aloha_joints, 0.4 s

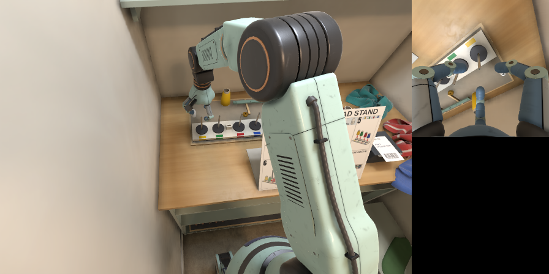R joints -15 38 83 0 52 -9, 568 153 145, 5 3 -100, 91 40 5, 56, tips 0 -36 137, 31 18 138, -31 18 137. Torso joints 315. Base. Camera 41 201 707, 58 -7 -81, -12 -99 0
[-0.256, 0.659, 1.448, -0.004, 0.902, -0.157, 0.39, 0.000, -0.036, 0.137, 0.031, 0.018, 0.138, -0.031, 0.018, 0.137, 0.315, 0.000, 0.000, 0.000]

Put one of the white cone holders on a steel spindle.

[-0.256, 0.659, 1.449, -0.004, 0.902, -0.157, 0.70, 0.000, -0.065, 0.148, 0.056, 0.032, 0.148, -0.056, 0.032, 0.147, 0.315, 0.000, 0.000, 0.000]
